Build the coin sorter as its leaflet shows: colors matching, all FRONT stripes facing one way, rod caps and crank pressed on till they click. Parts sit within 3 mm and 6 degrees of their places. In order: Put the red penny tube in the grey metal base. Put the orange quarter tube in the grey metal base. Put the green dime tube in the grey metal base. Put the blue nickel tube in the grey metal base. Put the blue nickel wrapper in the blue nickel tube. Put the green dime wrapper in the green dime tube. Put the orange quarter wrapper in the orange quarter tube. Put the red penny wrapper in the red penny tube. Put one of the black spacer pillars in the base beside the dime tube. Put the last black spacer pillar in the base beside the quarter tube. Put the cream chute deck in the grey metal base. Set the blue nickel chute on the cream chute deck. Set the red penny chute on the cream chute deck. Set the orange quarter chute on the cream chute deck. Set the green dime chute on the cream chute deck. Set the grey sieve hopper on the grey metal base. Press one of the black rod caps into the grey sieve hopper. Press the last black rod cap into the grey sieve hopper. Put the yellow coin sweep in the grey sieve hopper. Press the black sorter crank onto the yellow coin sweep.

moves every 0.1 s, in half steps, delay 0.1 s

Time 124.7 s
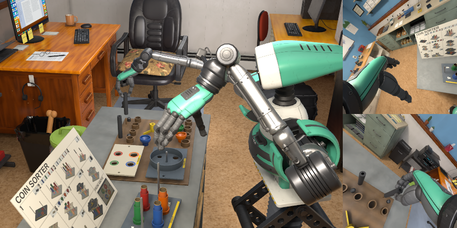C526 R446694695500600500400500505012t515533624i524560626m506559625r491540558l479540552e552658679 L507620467500600500593500537096t515512623i521394624m504394625r487393622l472396602e581631440

R516446406499496498500t501513496i499492498r499501499l500501499
R519462397t501514495m500494497
R519470391499496498500t501515495i498491497m500493497r500501499e514490507
R520474388r500502499
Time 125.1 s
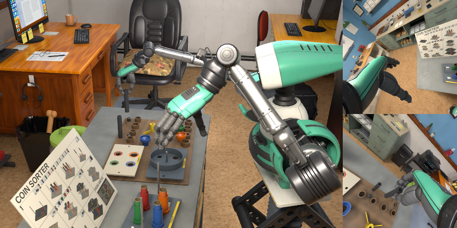C526 R450683673500600501400500503012t515533624i525560626m506559625r490541557l478542551e556656681 L507620467500600500593500537096t515512623i521394624m504394625r487393622l472396602e581631440

R518476387499496498500
R520478388499496498500
R518476390498496501500
R518474390498496501500
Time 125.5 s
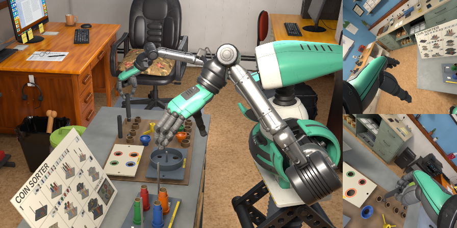C526 R454679652500600500400500500012t515533624i524560626m506559625r490543556l478542551e556655681 L507620467500600500593500537096t515512623i521394624m504394625r487393622l472396602e581631440

R519476391499496498500
R520476388499496498500e466484481
R520478388499496498500e461482475
R520478388500496500500e459482472
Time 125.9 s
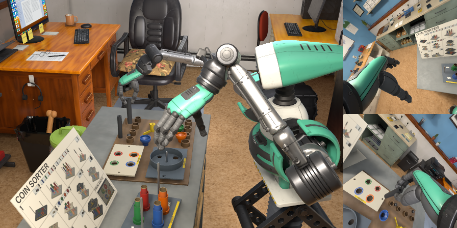C526 R459674626500600500400500498012t515533624i524560626m506559625r490543556l478542551e548652676 L507620467500600500593500537096t515512623i521394624m504394625r487393622l472396602e581631440

R520480388500496500500e455484467
R520480388499496498500e454480463
R520480388499496498500
R520480388500496500500
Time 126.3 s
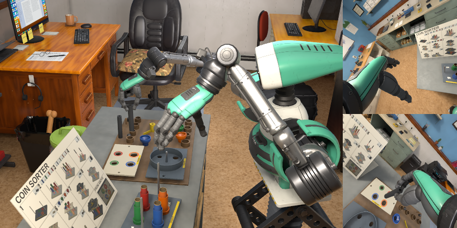C526 R463670603500600500400500495012t515533624i524560626m506559625r490543556l478542551e539648668 L507620467500600500593500537096t515512623i521394624m504394625r487393622l472396602e581631440

R520484388500496500500t501512497i498492498m500495498
R520484388500496500500t501514496i498491497m500494498
R520484388t501512497i499492497m500495498
R520484388498496501500t501510497i499493497m500496498e456476430
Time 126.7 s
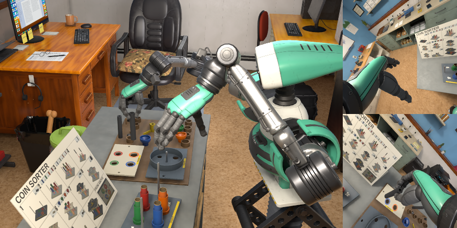C526 R467666579500600500400500492012t515533624i524560626m506559625r490543556l478542551e528645655 L507620467500600500593500537096t515512623i521394624m504394625r487393622l472396602e581631440

R521486390t501511497e463472424
R521486390500496500500e466472417
R522488389500496500500e469478412
R521486387498496501500e476476411
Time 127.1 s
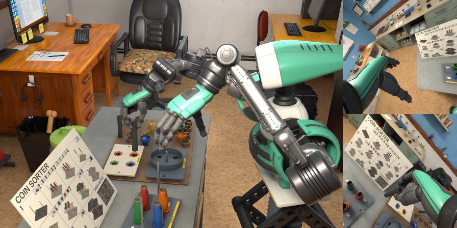C526 R471664559500600500400500490012t515532625i524560625m506559625r490543556l478542551e522641643 L507620467500600500593500537096t515512623i521394624m504394625r487393622l472396602e581631440

R521492387
R520486388498496501500
R521490390t502513496m500495498
R521488390498496501500t502515496i498492498m500494498
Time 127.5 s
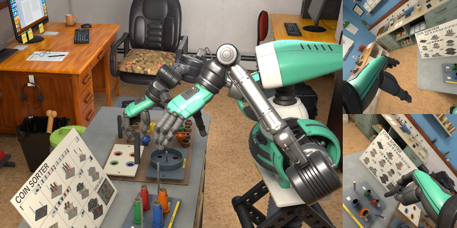C526 R476662536500600500401500488012t515532625i524560625m506559625r490543556l478542551e518636623 L507620467500600500593500537096t515512623i521394624m504394625r487393622l472396602e581631440

R521490387t502515495e511482393
R521490387498496501500i498491497e521478393
R518500400e526478406
R516518422498496501500m499493497e522488433
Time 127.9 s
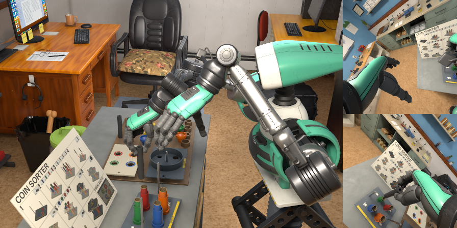C526 R480660512500600500401500485012t515533624i524560626m506559626r490543556l478542551e520633601 L507621467500600500593500537096t515512623i521394624m504394625r487393622l472396602e581631440

R509530451
R502530480
R499520498t501512497i499492498m500495498
R500512503t500510497i499493498m500497498
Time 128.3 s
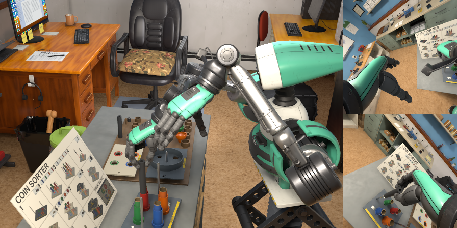C526 R482666503500600499401500484012t515533624i524560626m506558625r490543556l478542551e523633591 L507620467500600500593500537096t515512623i521394624m504394625r487393622l472396602e581631440

hold
R500500500
hold
hold
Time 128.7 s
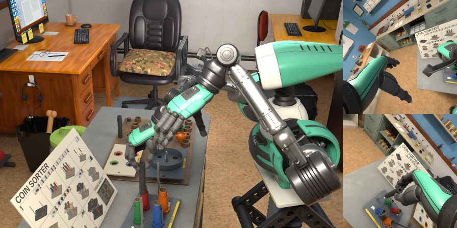C526 R482667503500600499401500484012t515533624i524560626m506559625r490543556l478542551e522633591 L508620467500600500593500537096t515512623i521394624m504394625r487393622l472396602e581631440

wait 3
R501500502
R498504501
R497508503498500501500
R495508504496500501500
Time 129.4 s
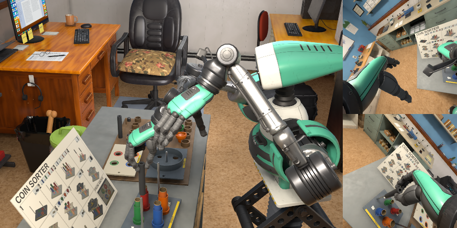C526 R481668503499600499401499484012t515533624i524560626m506559625r490543556l478542551e522634592 L507620467500600500593500537096t515512623i521394624m504394625r487393622l472396602e581631440

R497508505
R498510501
R500510500
R500510500
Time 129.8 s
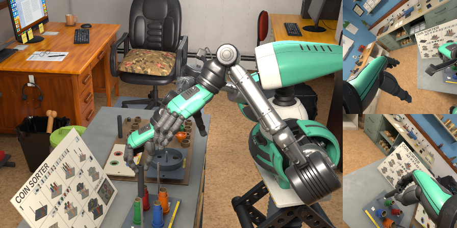C526 R481670504499600497401499484012t515533624i524560626m506559625r490543556l478542551e521635593 L507620467500600500593500537096t515512623i521394624m504394625r487393622l472396602e581631440

R500510500
R500510500
R501508502
R500508503
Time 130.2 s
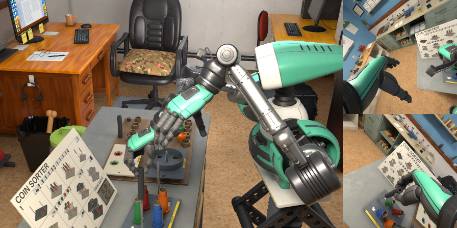C526 R481672504499600497401499484012t515533624i524560626m506559625r490543556l478542551e521636594 L507620467500600500593500537096t515512623i521394624m504394625r487393622l472396602e581631440

hold
R500502500
hold
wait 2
R500514500
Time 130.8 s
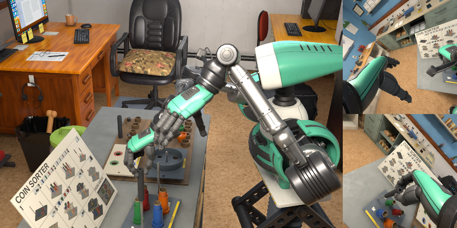C526 R481673504499600497401499484012t515533624i524560626m506559625r490543556l478542551e520637594 L507620467500600500593500537096t515512623i521394624m504394625r487393622l472396602e581631440

R500532500
R500554500
R500570500498500501500e491524508
R500580500e491528508
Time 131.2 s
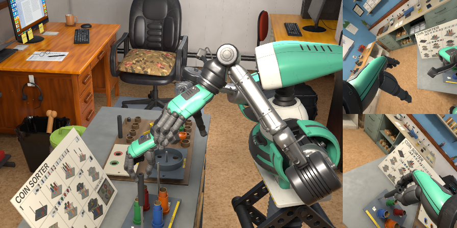C526 R481679504499600497401499484012t515533624i524560626m506559625r490543556l478542551e519639594 L507620467500600500593500537096t515512623i521394624m504394625r487393622l472396602e581631440

R500580500
R501582502e488556502
R500580500
R500574500
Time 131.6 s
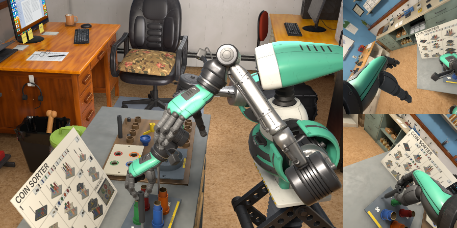C526 R481698504499600497401499484012t515533624i524560626m506559625r490543556l478542551e517650595 L507620467500600500593500537096t515512623i521394624m504394625r487393622l472396602e581631440

R501564502e496554501
R501542502e497546500
R500526500
hold
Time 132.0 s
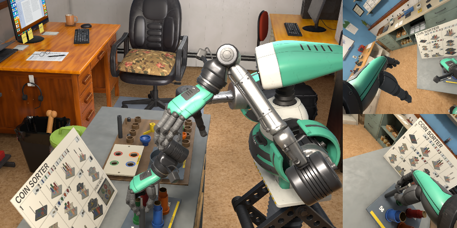C526 R481710504499600496401499484012t515533624i524560626m506559625r490543556l478542551e516658595 L507620467500600500593500537096t515512623i521394624m504394625r487393622l472396602e581631440

Ri499492497m501497499
Rt502512497
Rt502513496i498491497m500496499
R500500500t502515496m500495499
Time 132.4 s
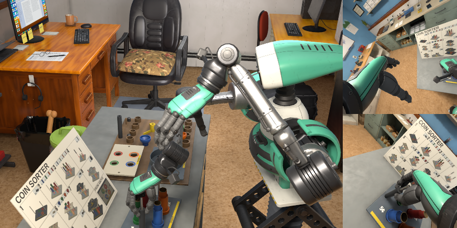C526 R481710503499600496401498484012t515533624i525559625m506559625r490543556l478542551e516659595 L508620467500600500593500537096t515512623i521394624m504394625r487393622l472396602e581631440

R500500500
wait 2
Rt502512496i498492497
Rt501505499i499496499m500498499
Rt500499500i500501500m500501500
Rt500499500
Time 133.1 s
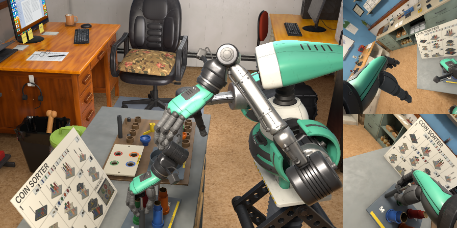C526 R481710503499600496401498484014t515531625i524561626m507560626r490543556l478542551e516659595 L507620467500600500593500537096t515512623i521394624m504394625r487393622l472396602e581631440

Rt500499500i500502500m500502500
Rt500498500i500502500m500503500
Rt500496500i500505500m500505500
Rt500491500i500509500m500509500r500500503l500499501
Rt500494500i500507500r500499504l500498505
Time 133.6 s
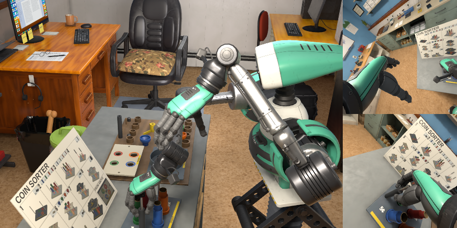C526 R481710503499600496401498484019t515529625i524563626m507563626r490543556l478542551e516659595 L507620467500600500593500537096t515512623i521394624m504394625r487393622l472396602e581631440

Rr500498507l500499504
Rr500499504l500499503
Rr500500503l501498503
Rr500500502l501499503
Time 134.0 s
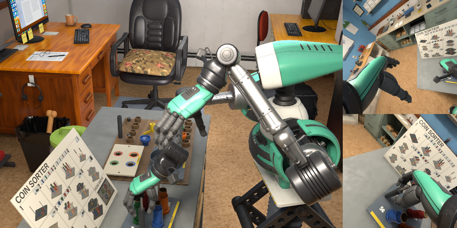C526 R481710503499600496401498484032t515523625i524570626m507570626r490541562l478540555e517659595 L507620467500600500593500537096t515512623i521394624m504394625r487393622l472396602e581631440

R500490500r500500502
R501480502l500500502
R499460511r500499501
R495444525r500499501l500500501
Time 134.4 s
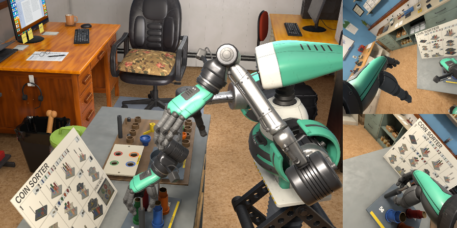C526 R481707504499600496401498484033t515523625i524570626m507570626r490541565l479539559e516658595 L507620467500600500593500537096t515512623i521394624m504394625r487393622l472396602e581631440

R486450555r500499501
R480472589e487484585
R474488610502500499500
R475494614
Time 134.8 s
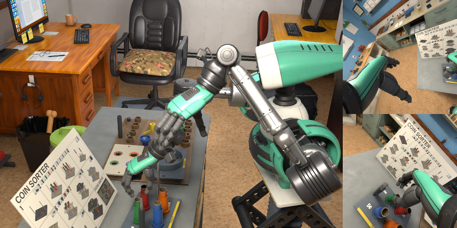C526 R477699520499600496401498484033t515523625i524570626m507570626r490540566l478539559e514654612 L507620467500600500593500537096t515512623i521394624m504394625r487393622l472396602e581631440

R475496614
R473498612e513500601
R473498612e520496597
R475496611502500499500
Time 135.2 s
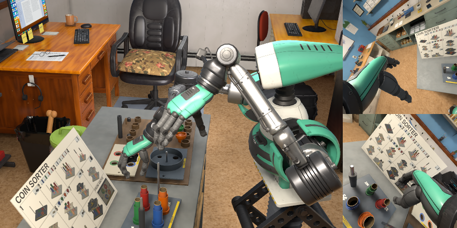C526 R472698541499600496401498484033t515523625i524570626m507570626r490540566l478539559e515654628 L507621467500600500593500537096t515512623i521394624m504394625r487393622l472396602e581631440

R476496613
R475498614
R473498612502500499500e541500578
R475496611
